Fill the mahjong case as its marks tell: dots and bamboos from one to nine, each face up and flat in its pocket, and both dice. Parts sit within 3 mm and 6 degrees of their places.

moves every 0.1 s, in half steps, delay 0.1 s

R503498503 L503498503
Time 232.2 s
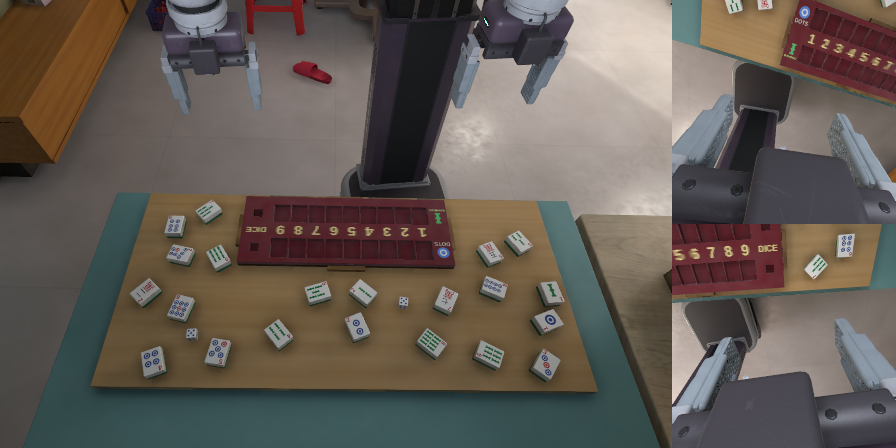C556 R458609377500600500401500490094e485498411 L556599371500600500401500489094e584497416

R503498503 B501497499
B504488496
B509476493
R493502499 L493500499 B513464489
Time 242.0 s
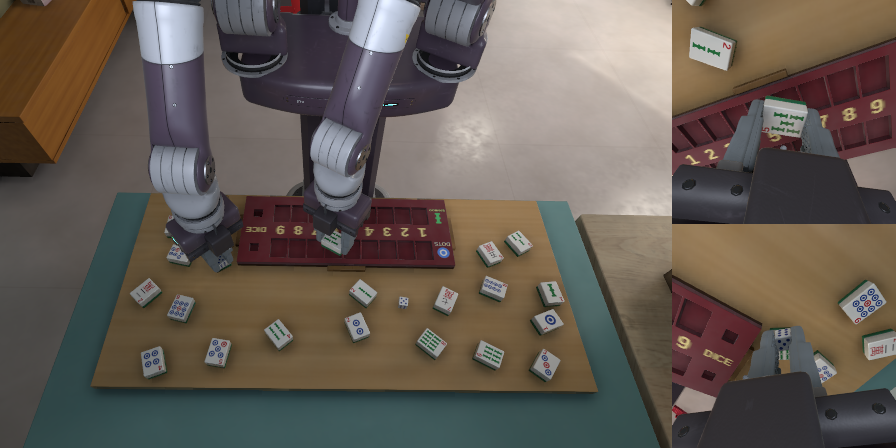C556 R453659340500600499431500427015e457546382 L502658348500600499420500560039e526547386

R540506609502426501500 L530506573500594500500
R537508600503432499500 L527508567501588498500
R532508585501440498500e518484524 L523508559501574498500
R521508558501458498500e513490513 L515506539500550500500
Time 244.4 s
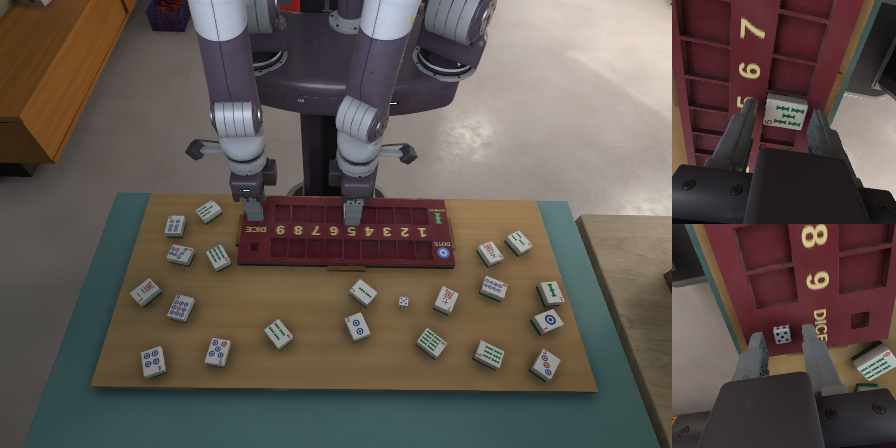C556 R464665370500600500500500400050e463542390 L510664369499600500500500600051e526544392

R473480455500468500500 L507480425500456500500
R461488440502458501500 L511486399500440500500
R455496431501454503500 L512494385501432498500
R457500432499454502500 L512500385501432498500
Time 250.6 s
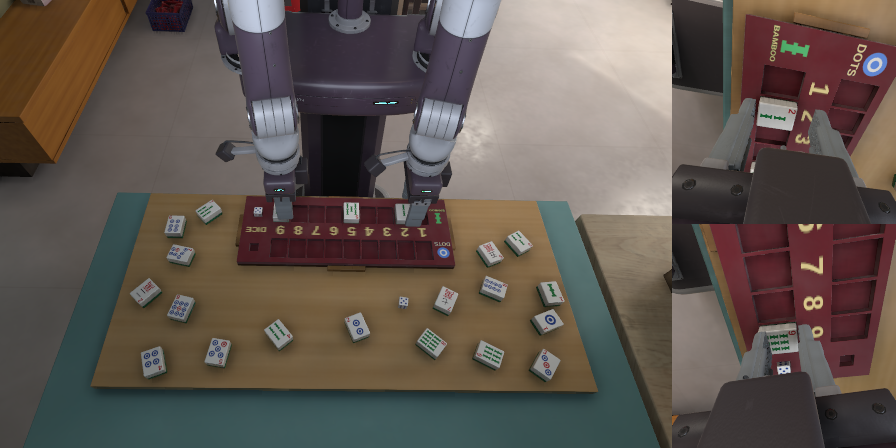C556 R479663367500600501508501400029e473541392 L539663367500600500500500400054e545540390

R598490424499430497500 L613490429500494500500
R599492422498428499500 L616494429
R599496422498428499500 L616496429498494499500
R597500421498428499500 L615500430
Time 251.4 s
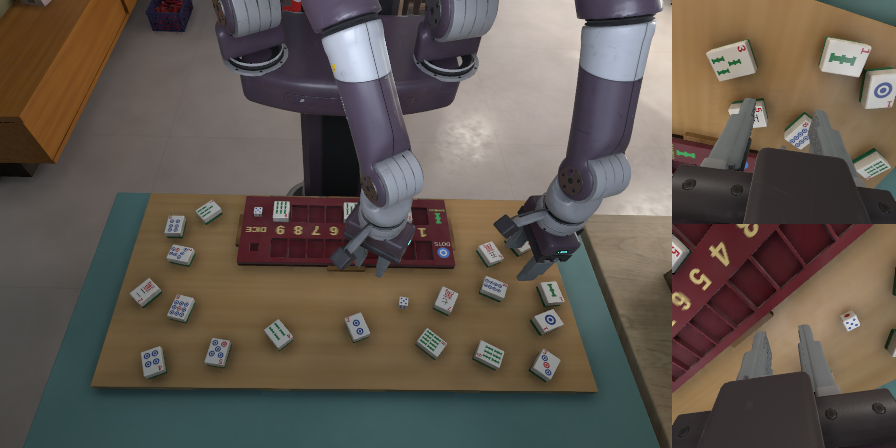C556 R519661334499600501589502453029e494558379 L585661337498600501507501400054e573550378

R550508459497462498500 L560508461
R527504477497478498500 L533504479
R511502491 L514500493497500498500
R501500498499496497500
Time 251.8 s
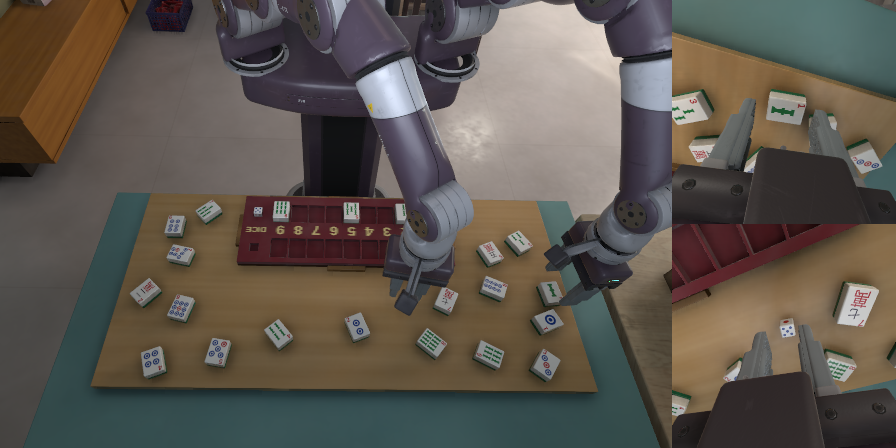C556 R530663325499600501598501481029e500569375 L598663329499600501509501400054e581557374

hold
hold
hold
hold
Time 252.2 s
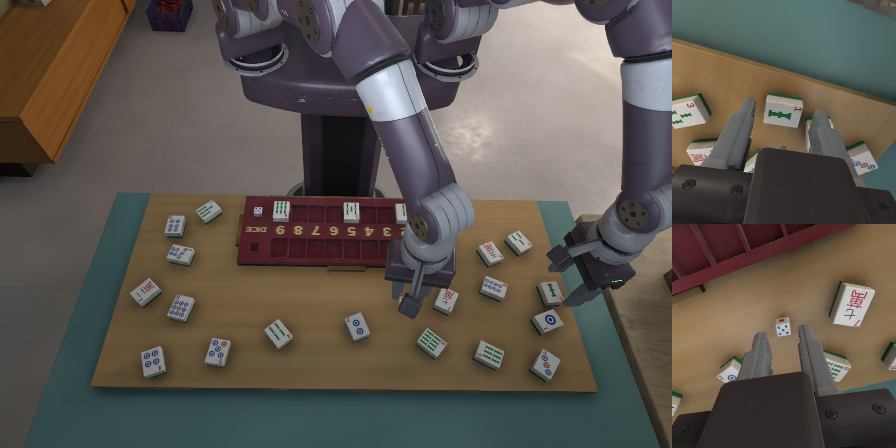C556 R531664324500600500599500484029e500569374 L600663328499600500509500400054e581557374

R496498502 L496498502
L494498501
hold
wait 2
R497508501499502502500 L497506501
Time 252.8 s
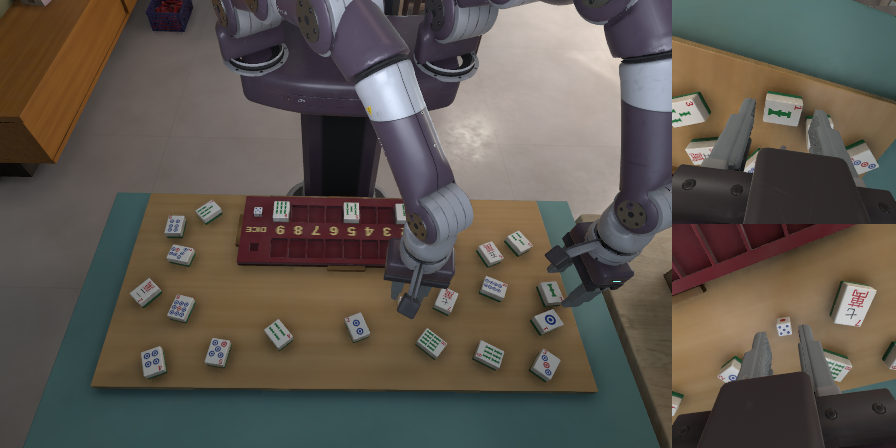C556 R531664324500600500599500484029e500569374 L599664328499600500509500400054e581557374

R496518499 L497514501501500498500
R496526499500502500500 L497522501
R497528498 L498524503
R497524501 L498520503
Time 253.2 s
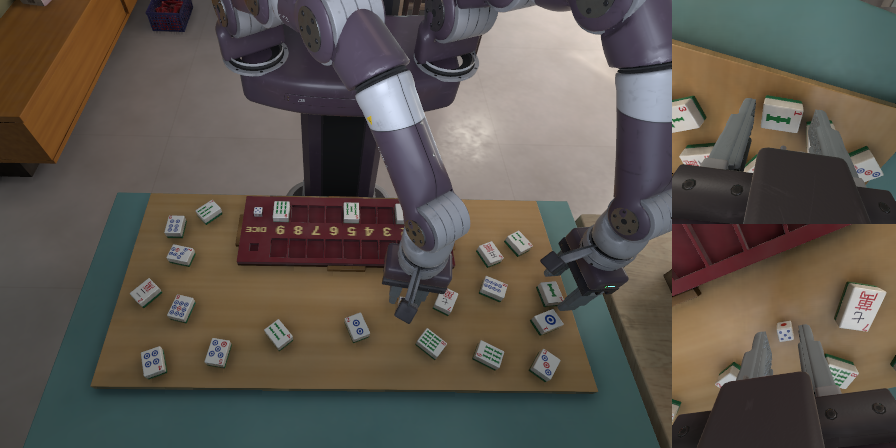C556 R530667324499600500598501483029e500572373 L599667328500600500509500400054e581560373

R499514502498500499471 L499514502498498499460
R501506503 L499506502498498499460
L498500503500500500460
L499498502500500500490
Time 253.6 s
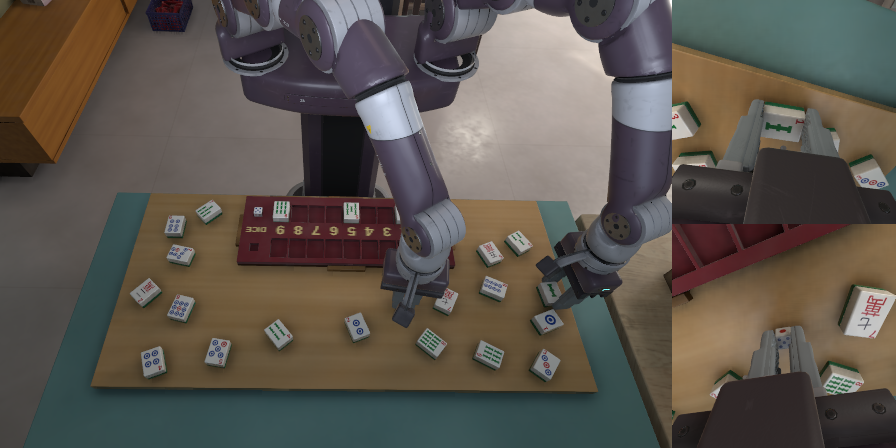C556 R530671324500600500598500482015e501574373 L599670328500600500510500400039e581562372

R498498503 L499496502500500500490
R498482503 L499480502500500500490
R495462504500502500500 L495462504
R479448510500512500500 L481448514
R455448520500526500500 L465446527500502500500
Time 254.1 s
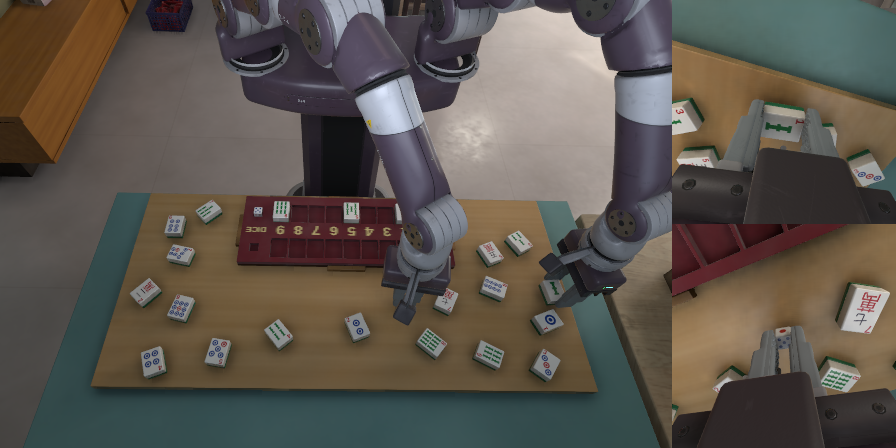C556 R530667324500600500598500482015e500571373 L599667328500600500510500400039e581559373

R423460532500546500500 L437460547500504500500
R393476544502562501500 L416476564500506500500
R380488549502570501500 L405486573502506501500
R379492551502572501500 L404492575502506501500
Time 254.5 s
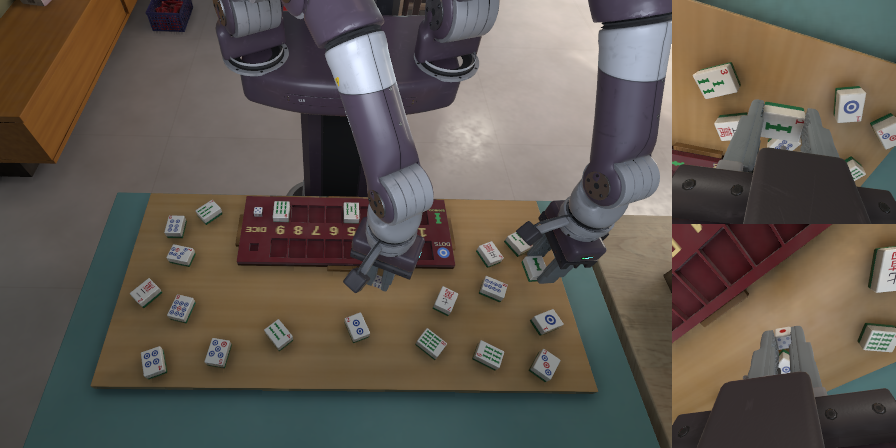C556 R516660329500600499588499453015e491558378 L587659337501600499507499400039e573548380

R380496552502572501500 L404496575502506501500
R382500550502572501500 L405498573
R379504551502572501500 L404502575502504501500
R380506549502572501500 L405506573502506501500
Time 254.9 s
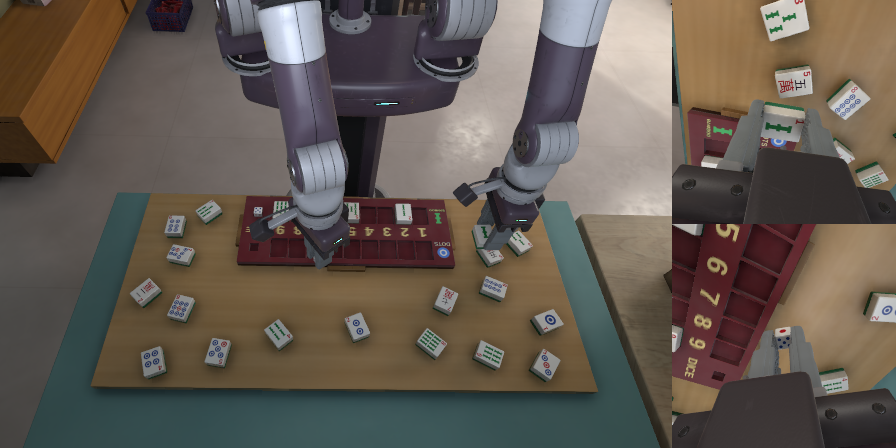C556 R491659340501600499553499415015e478548382 L567658352501600499504499400039e562541387

R391508547502566501500 L414508567501506503500
R407508541501556503500 L425510558501504503500
R436508527501538503500 L449508540
R463506516501522503500 L472504524502502501500
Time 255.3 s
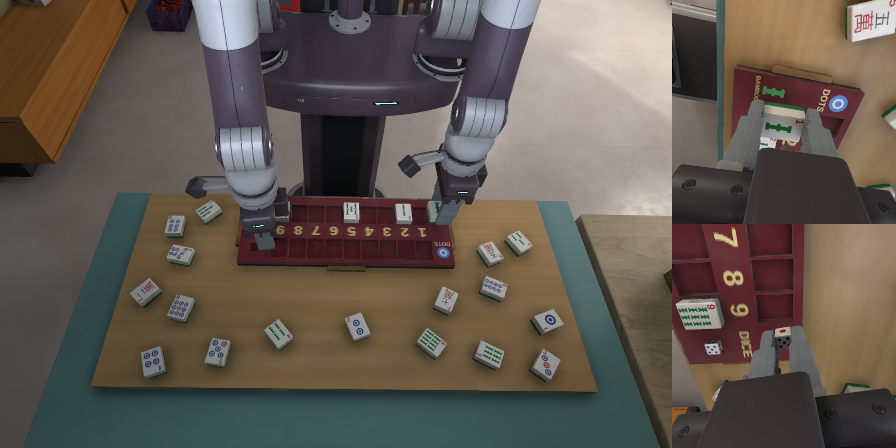C556 R468660349501600499508499400015e466544386 L549660366501600499500499400039e552538392

R483502508501510503500 L488502511
R497498505500504500500
R501498503
R501498503500500500500
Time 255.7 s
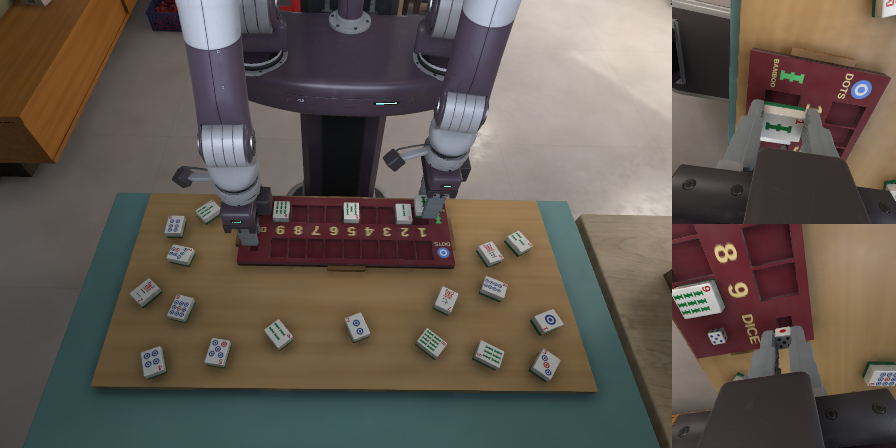C556 R464661351500600500498500400015e463544386 L545660369501600500499500400039e549538393

R499500502
hold
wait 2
R502498501 L501500503
hold
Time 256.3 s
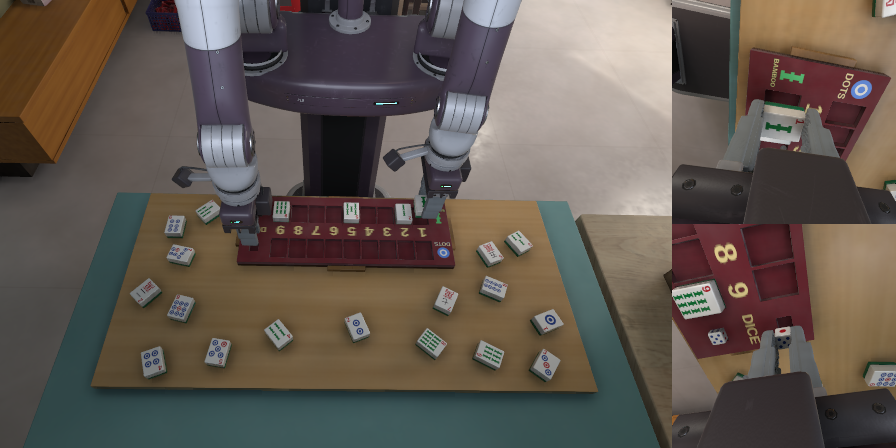C556 R463661351500600500498500400015e463544386 L545660369501600500499500400039e549538393

hold
L502498501
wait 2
R499508502
R499518502501500498500
